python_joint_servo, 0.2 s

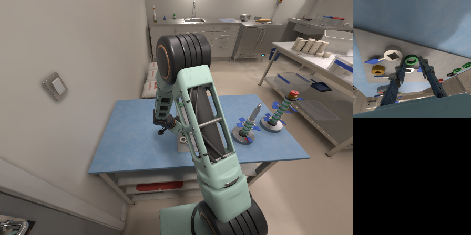R joints -16 39 3 118 -70 39 141, 509 -6 35, 28 -50 -82, 87 49 0, 40. Torso joints 340. Base. Camera 0 123 679, 70 -10 -71, -15 -99 0
arm.servo_j([-0.273, 0.684, 0.057, 2.056, -1.228, 0.677, 2.465])
arm.gripper.move(0.040)
torso.move(0.340)
base.move(0.000, 0.000, 0.000)

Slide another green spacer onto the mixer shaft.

arm.servo_j([-0.272, 0.681, 0.058, 2.056, -1.226, 0.679, 2.462])
arm.gripper.move(0.033)
